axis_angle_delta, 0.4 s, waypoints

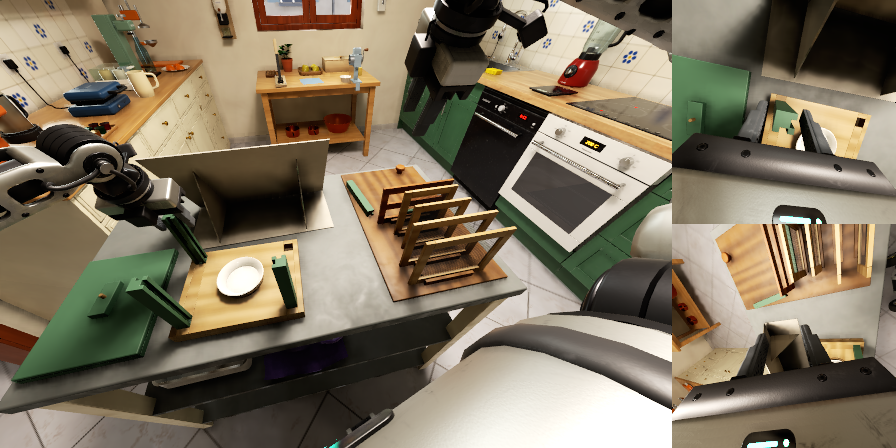R 407 -332 364, 36 -11 -93, -88 27 -38, 46. L 571 122 163, 33 -9 -94, -26 -97 0, 46. Base. Head -26 45. Camera 113 -36 505, 63 -31 -71, -44 -90 0

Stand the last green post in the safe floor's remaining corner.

right position: 6.0 -1.7 -8.8; rotation: 0.34 -0.06 -0.94 24.6
left position: -4.1 4.3 7.6; rotation: 0.79 -0.24 -0.56 6.0
base: 0.0 0.0 0.0
